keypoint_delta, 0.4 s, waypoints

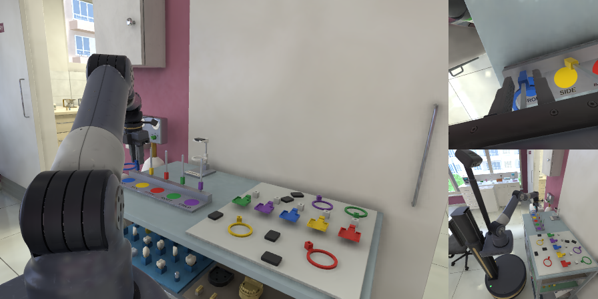R -324 302 998, 6 99 9, 83 0 -55, 31. Base. Camera 383, 1 24 97, 100 -4 0

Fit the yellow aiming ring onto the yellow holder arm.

R500473480500501501500500500 B500500500
